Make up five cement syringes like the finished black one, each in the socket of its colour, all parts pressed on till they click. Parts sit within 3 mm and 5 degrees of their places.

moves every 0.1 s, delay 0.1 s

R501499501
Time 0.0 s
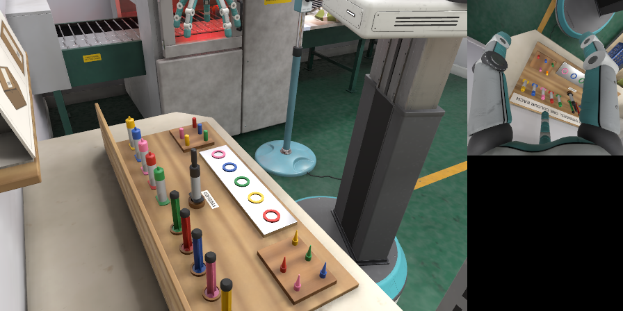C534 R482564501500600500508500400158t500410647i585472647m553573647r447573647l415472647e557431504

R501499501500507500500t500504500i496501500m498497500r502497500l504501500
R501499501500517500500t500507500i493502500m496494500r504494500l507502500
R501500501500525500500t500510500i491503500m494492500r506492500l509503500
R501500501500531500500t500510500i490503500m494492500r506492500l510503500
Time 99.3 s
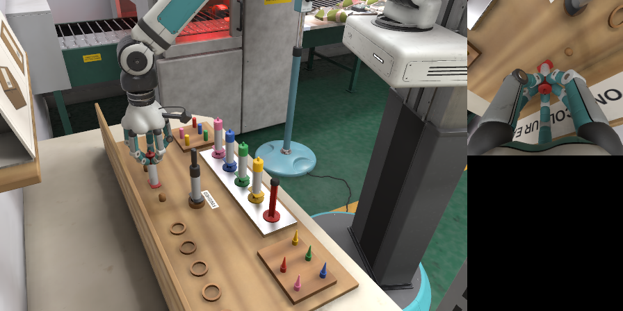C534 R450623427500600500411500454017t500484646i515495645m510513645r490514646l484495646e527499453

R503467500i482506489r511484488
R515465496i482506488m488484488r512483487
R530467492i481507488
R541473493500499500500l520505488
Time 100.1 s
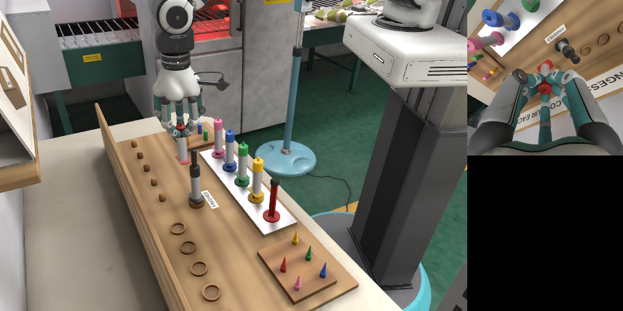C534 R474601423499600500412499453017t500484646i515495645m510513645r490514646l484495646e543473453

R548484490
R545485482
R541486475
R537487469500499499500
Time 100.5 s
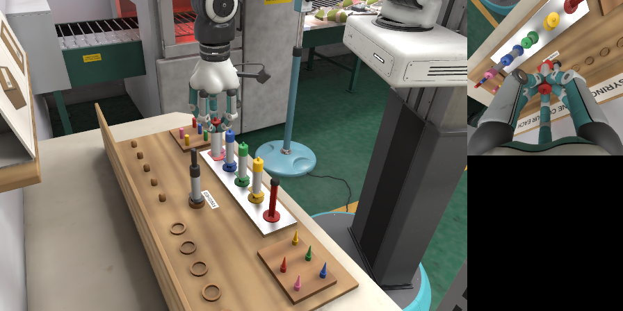C534 R493595417499600500412499453017t500484646i515495645m510513645r490514646l484495646e556461453

R535488466
R534489464
R533490465r512482486l520505487
R530493471
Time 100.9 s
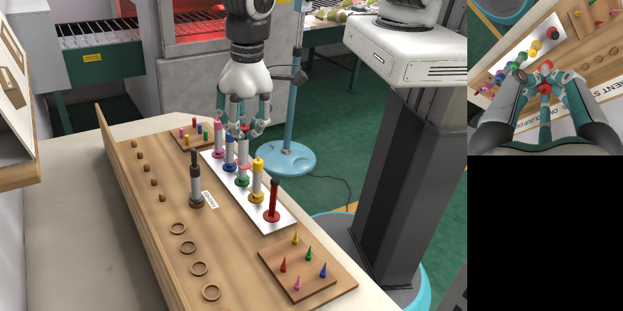C534 R508590401500600500412500452017t500484646i515495645m510513645r490514646l484495646e565457448

R526495479
R519499488
R512501494
R506501498t500515491i480506487m487483487r512481486l520506487
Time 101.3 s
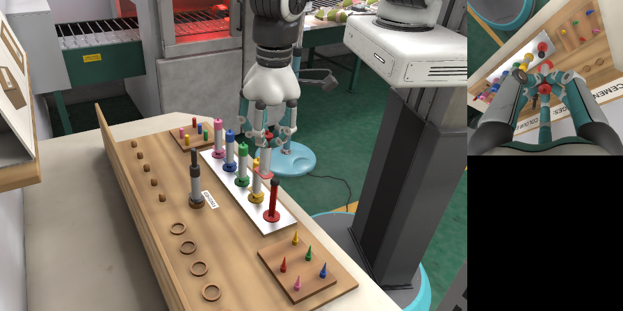C534 R518589393500600500412500452017t500484646i515495645m510513645r490514645l484494645e571456445

hold
hold
hold
hold
R507501504500502500500
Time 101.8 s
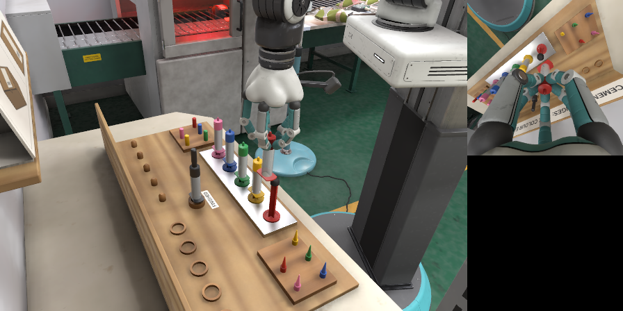C534 R519589393500600500412500452017t500484646i515495645m510513645r490514645l484494646e571456444

R513503507500504500500
R513505508500503500500
R510506507
R506507504
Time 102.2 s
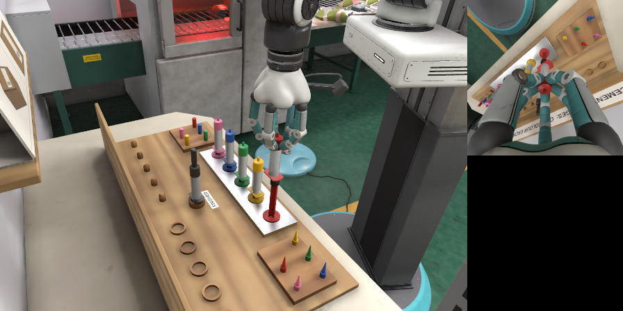C534 R523591395500600500410500456017t500484646i515495645m510513645r490514645l484494646e572455445

R503507502
R501508501
R500510500
R500518501
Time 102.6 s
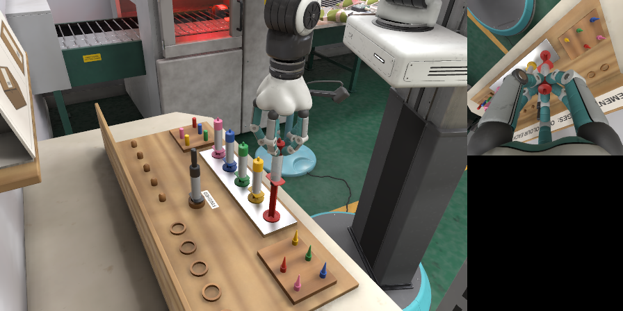C534 R524595395500600500410500456017t500484646i515495645m510513645r490514645l484494646e571456444

R501528501
R501534501
R501536501
R502534502
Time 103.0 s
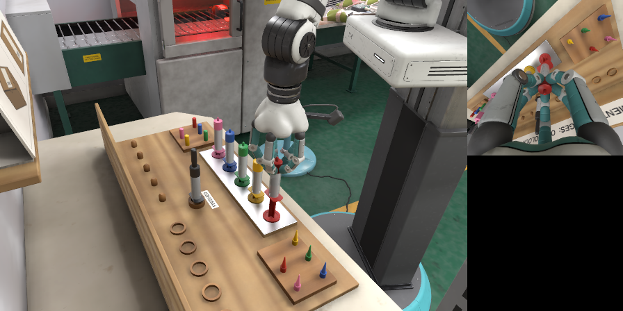C534 R523607395500600500410500456017t500484646i515495645m510513645r490514645l484494645e566461439

R502535503t500516490i478507485m486481485r513481485l522508485
R502530502t500517489i477508484m485480484r514480484l523508484
R502524503
R503516503t500519489i476508483m484479483r515479483l525508483
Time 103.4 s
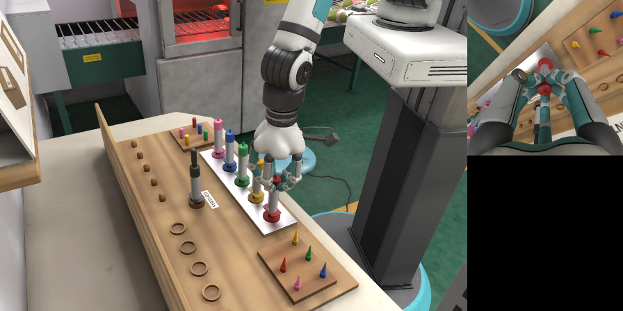C534 R523617395500600500410500456016t500484645i514495644m509512645r490513645l484495645e561468434

Rt500520488i474509481m483477481r516477481l527508481
Rt500520487m483477480r517477481l528508481
hold
R502514503t500516491i479507487m487482486r513482487l522506487
R502509503t500505497i492503496m495493496r505493496l508502496
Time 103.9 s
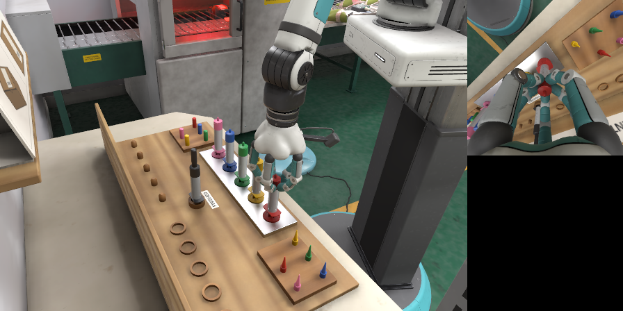C534 R523617395499600500410499456016t500484645i514495644m509512644r491513644l484496644e561468433

R501504502t500499500i500500501m500500501r500499500l501500500
R501503502i501500500r499500500l499500500
R501501502m500501500
Rt500500499i500500499m500501499r500501499l500500499
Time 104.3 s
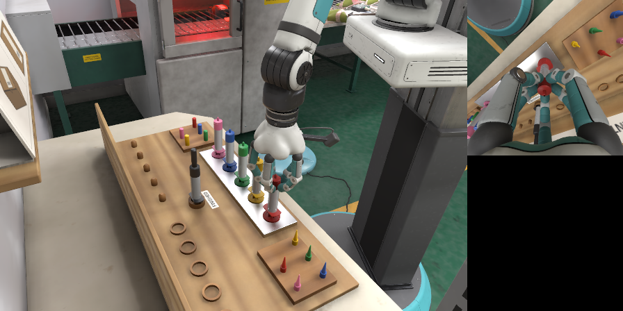C534 R523617395500600500410500456020t500482645i516494645m510514646r489515645l482495645e561468434

R501498501t500497500i502499500m502502499r499502500l498499500
R501492501t500494500i506498500m504505500r497505500l495498500
R501483501500499500500t500493501i508498501m505507501r496506501l493497501
R501472502500494500500t500495501m503505501r497504501l495498501
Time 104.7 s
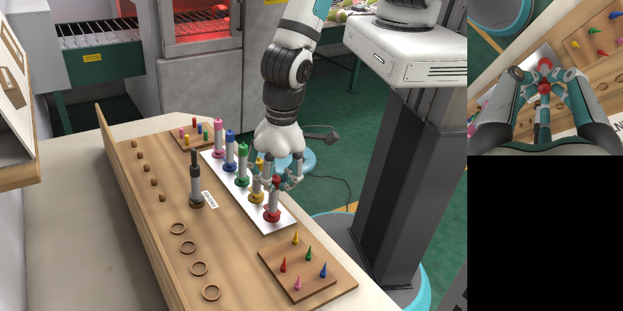C534 R523615395500600500410500456027t500478645i519493645m512517645r487518645l479494645e562467434

R502466500500489500500i504499501m502503501l498499501
R506468491500485500500i501500501r499501501
R511476481500483500500
R516487472500482500500i500500501
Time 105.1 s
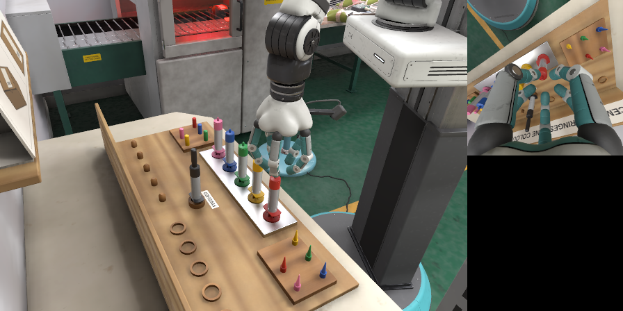C534 R525603392500600500419500441036t500474646i524492646m515521646r485521646l475492646e568461439

R518497467500481500500
R519504467500481500500
R519507467500481500500
R519511468499482500500
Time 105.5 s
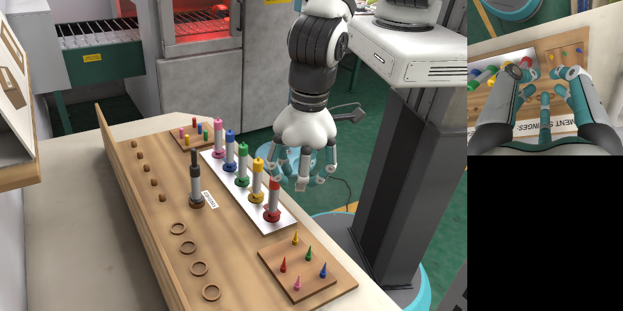C534 R532602378500600501439500421036t500474646i525492647m515521646r485521646l475492646e572462433

R518514468499482500500
R517517470499481500500
R517520472500481500500
R515524475500482500500
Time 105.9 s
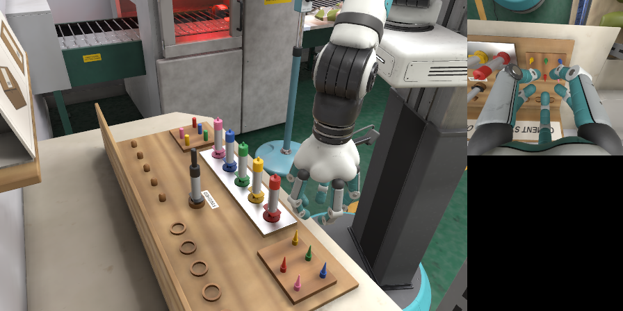C534 R540609364500600500463500407036t500474646i525492647m515521646r485521646l475492646e573468424

R513527478499483500500
R509528485499487500500
R506526491499492500500
R503519496
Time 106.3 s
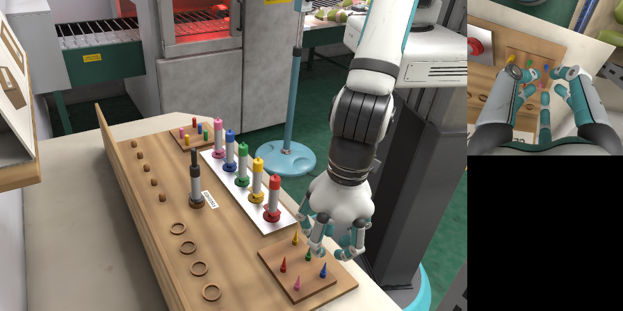C534 R544621356500600501485501401036t500474646i525492647m515521646r485521646l475492646e574478415

R502511499
hold
R501500502
hold
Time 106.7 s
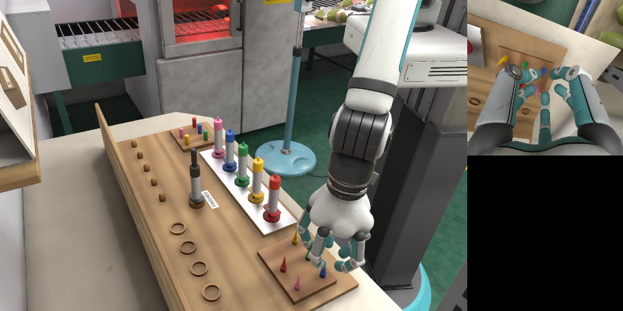C534 R545625355500600500486500401036t500474646i525492647m515521646r485521646l475492646e573482412

hold
hold
R500503502t500502501i496501500m499498501r502498501l502500501
R499507502t500504501i495502500m498497501r502497501l504501501
R499512502t500504500i495502500r503496500l504501500
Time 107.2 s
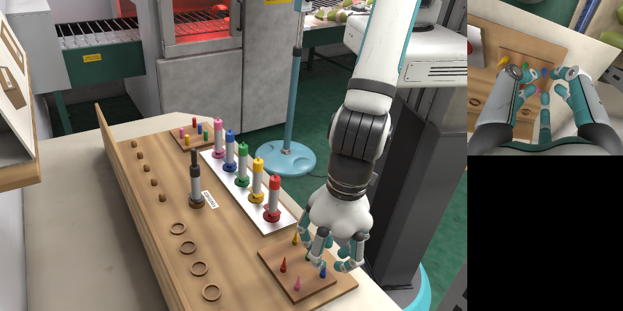C534 R545626355500600500486500401035t500475647i523492647m515520647r485521647l476492647e573482412

R500516502i496501498m498497498r502496498l504501498
R500519502t500510495i487504493m492489493r509488493l513504493
R500518501t500501499i498501499m498498499r501498499l502500499
R501514501t500507497i491503496m494492496r506492496l509503496
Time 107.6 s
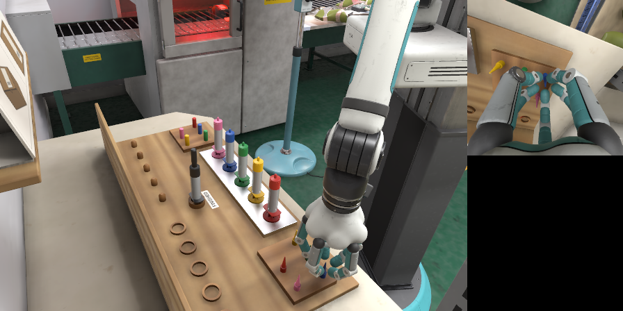C534 R544634355500600500486500401017t500482644i514495643m510513643r491513644l484495643e571487409

R501509501t500511494i485505491m491487491r509488491l515505491
Rt500515491i480507486m488483486r512483486l520507487
Rt500494504i510497505m505507505r495507505l492498505
Ri513496506m506510507r494511507l487497507
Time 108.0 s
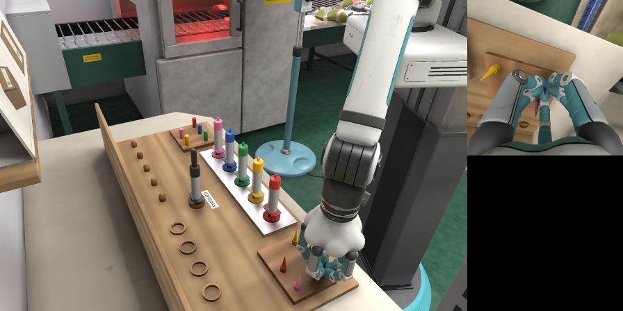C534 R544637355500600500486500401002t500490640i509497641m505507640r495507640l492497640e570491408

R500499501t500488506i515495507m507512508r493512507l485496508
Rt500495502i508498503m503506503r496506503l492498503
Rt500499500i501500500m500501500r499501500l499499500
R501499501t500505499i496501499m497495499r503495499l505501499
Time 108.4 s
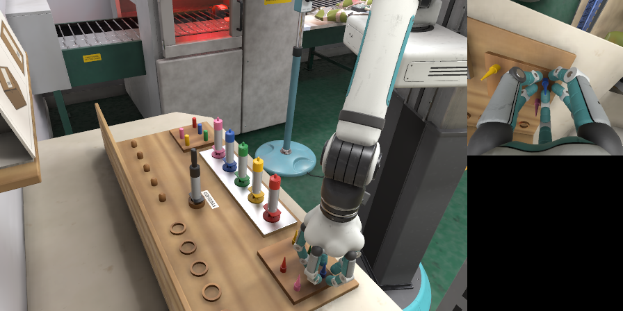C534 R544637355500600500486500401026t500479647i522493647m512517647r488518647l478493647e570491408

Rt500506500i494501500l506502500
R501500501i495501500m497495500r503495500
Rt500504500i495501500m497495500r503496500l505502500
R501500501t500505500i494502499m497496500r503496500l506502499
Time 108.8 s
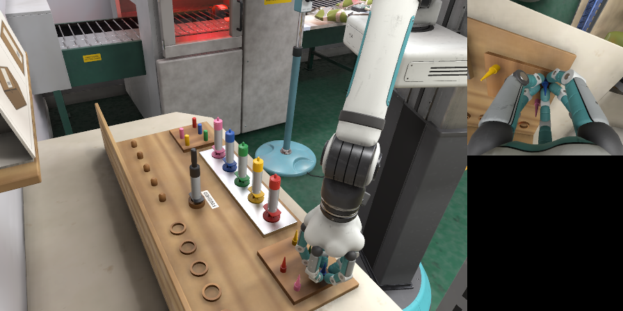C534 R544638355500600500486500401015t500485647i517494647m509513647r491513647l484495647e570491408

Rt500505500i495502500m497495500r503495500l506502500
Rt500505500i495502500m497495500r503495500l506502500
Rt500499499i495502500m500499499r500499499l502500499
Rt500503499i497501499m497496498r502497498l504501498
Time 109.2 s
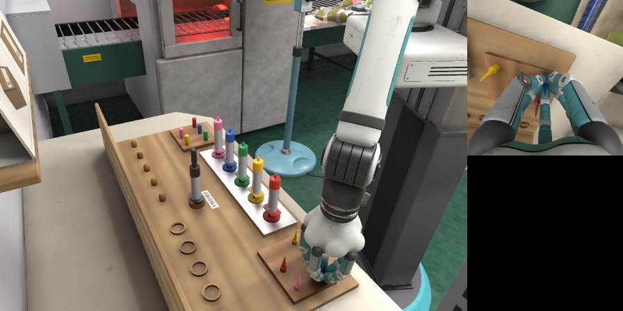C534 R544638355500600500486500401009t500488648i512496648m507510649r493510648l488496648e570491408

Rt500508496i491503494m493490493r507491494l510503494
R500497501t500513494i485505490m489485490r511486490l517506490
R500493501t500515491i482506487m487482486r513483487l520507487
R501487501r511484487
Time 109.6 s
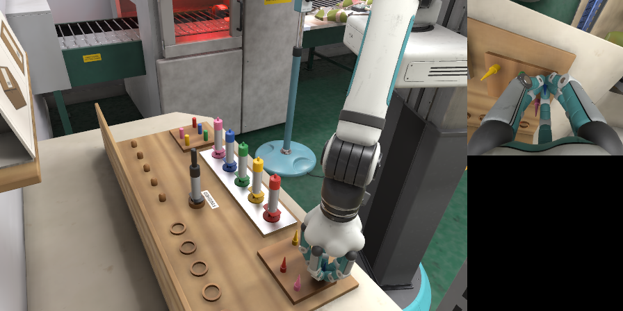C534 R544637355500600500486500401003t500490647i509497646m505507647r495507646l491497646e570491408

R501479502t500512493i486504491m490486489r508487490l515505490
R498468507t500512492i485504490m490485488r509486489l516505489
R493459514
R488459524
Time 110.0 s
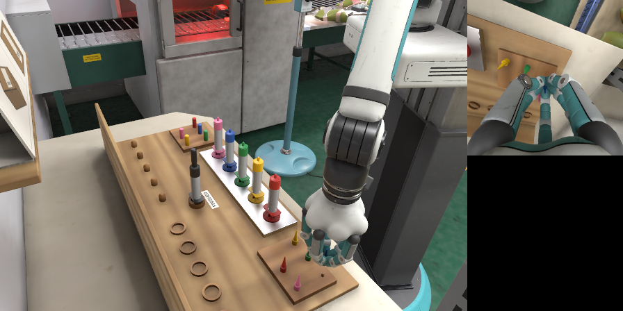C534 R543627357500600500486500401002t500490646i509497645m505507646r495507646l492497646e572484411

R484463532
R482469537
R480473540t500513492i486504491m490486489l514505491
R479476542501500500500
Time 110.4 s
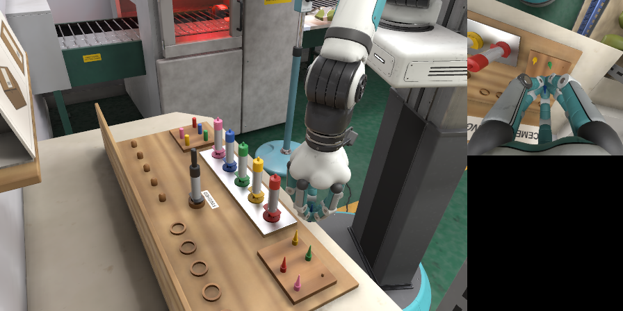C534 R536612371500600499486499401002t500490646i509497645m505507646r495507646l492498645e571470423

R478478543
R478481543
R478483544
R478485545
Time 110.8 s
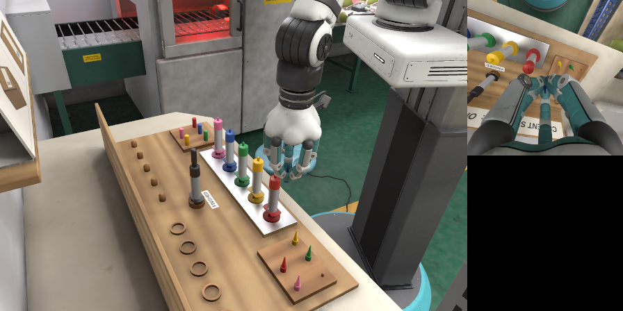C534 R526603389500600500486500401002t500490646i509497645m505507646r495507646l492498645e569462436

R478486545
R477487545
R477488545
R477490546m489485488r508486490l514503491
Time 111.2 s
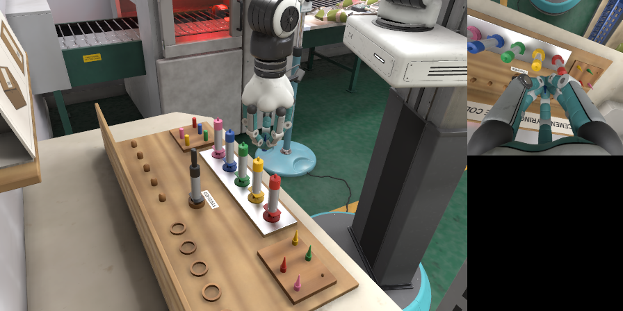C534 R516598408500600500486500401002t500490646i509497645m505507646r495507646l492498645e567456447

R477492546
R477495546
R477497547
R479501543
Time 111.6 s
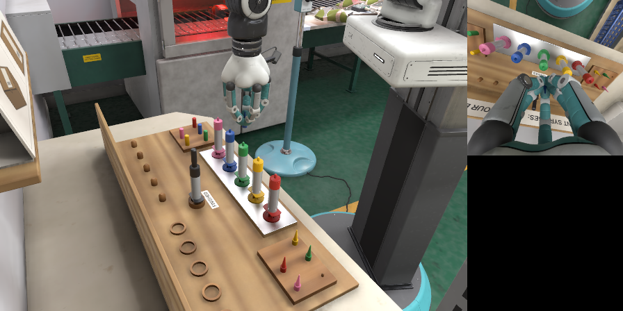C534 R506595427500600500486500401002t500490646i509497645m505507646r495507646l492497645e565454457

R482504535
R488507524
R494509514
R498507507
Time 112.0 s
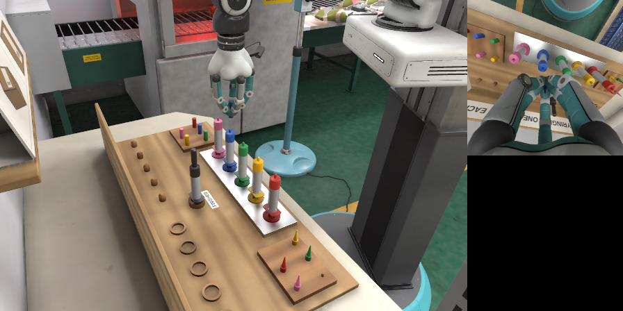C534 R499598440500600500486500401002t500490646i509497645m505507646r495507646l492497645e560456462

hold
hold
hold
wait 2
R502505501t500514491
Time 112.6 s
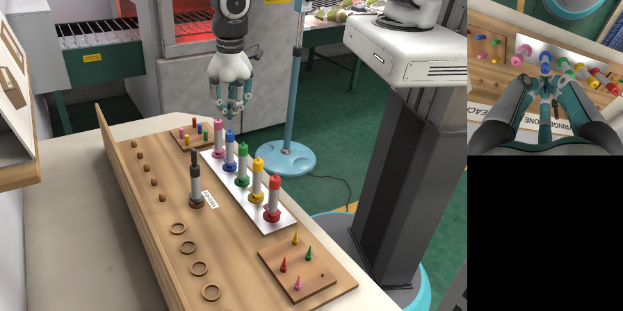C534 R499599441500600500486500401002t500490646i509497645m505507646r495507646l492497645e559456462

R502511501
R502513501
R501511500
R501508501
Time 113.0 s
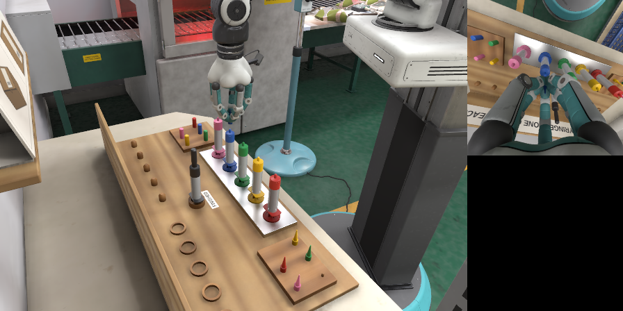C534 R499603441500600500486500401002t500490646i509497645m505507646r495507646l492497645e556458462

R501505501
R501504501
R501504501
R501503501i485503490l514503492
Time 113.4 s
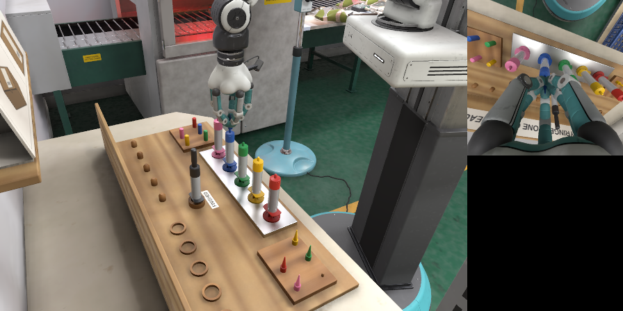C534 R499606441500600500486500401002t500490646i509497645m505507646r495507646l492497645e554460461

R501503501
hold
hold
hold
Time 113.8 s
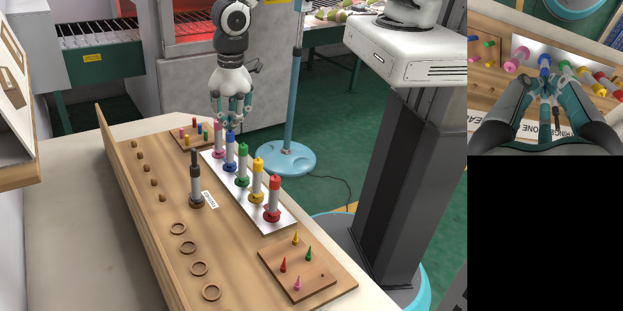C534 R499607441500600500486500401002t500490646i509497645m505507646r495507646l492497645e554460461

R501505501
R502509502
R502513502
R503516502
Rt500513493i485505490r510486489l516505490
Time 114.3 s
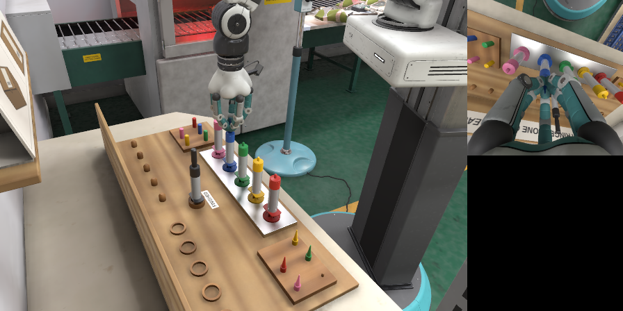C534 R499609441499600500486500401002t500490646i509497645m505506646r495506646l492497645e552462460

R503513502
hold
hold
R502508501t500506496i492503495m494492494r505493494l508503495
R502503501t500500499i499500500m500499500r500499500l501500500
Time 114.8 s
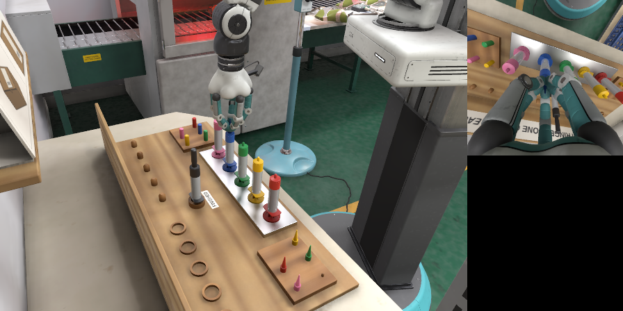C534 R499609441499600500486500401001t500490647i509497645m505506646r495507646l492497645e552462460

R501501501t500499500i501500500m500501500r500501500l499500500
R501498501m500501500r500501500
R501489501t500499500i501500499m500501499r499501499l499500499
R502477501m501501499
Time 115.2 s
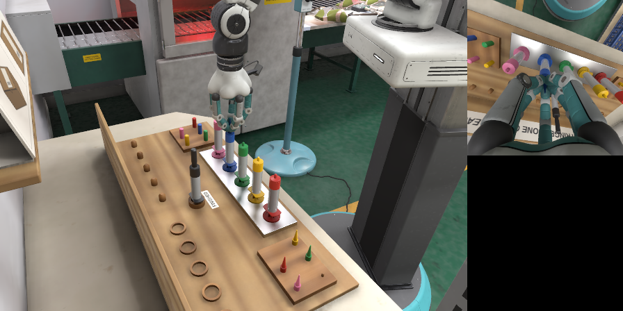C534 R499608441500600500486500401005t500488647i511496646m506508647r495508646l490497646e553461460

R502463498500503500500t500495500i505498500m503504500r497504500l496499500
R504456493500506500500t500492500i509497501m505507501r495507501l492497501
R509467476500509500500r495507501
R515485459500510500500i504499501m503505500l494498501
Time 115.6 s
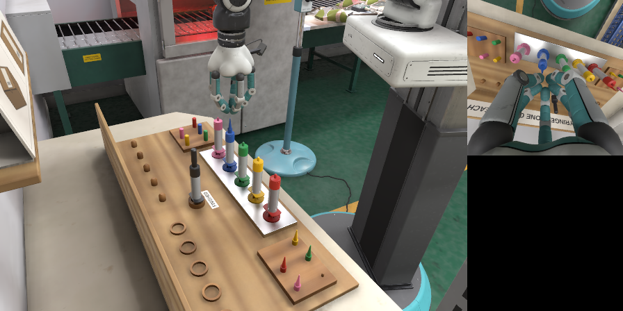C534 R500593438499600500480500402016t500482647i516495645m509512646r491512646l486495645e562455463

R518500449500510500500
R518507447500511500500
R518512449499511500500
R518514450499510499500
